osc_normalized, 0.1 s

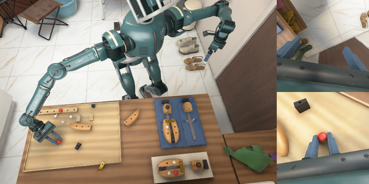R 278 -732 788, 64 29 -71, 41 -91 0, 23. L 317 322 981, -1 0 -100, -39 92 0, 110. Base. Camera 666 -434 1756, -39 25 -89, 51 86 2

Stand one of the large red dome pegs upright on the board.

[0.000, 0.000, 0.000, 0.000, 0.000, 0.000, 0.35, 0.000, 0.000, 0.000, 0.000, 0.000, 0.000, -1.00, 0.000, 0.000, 0.000]
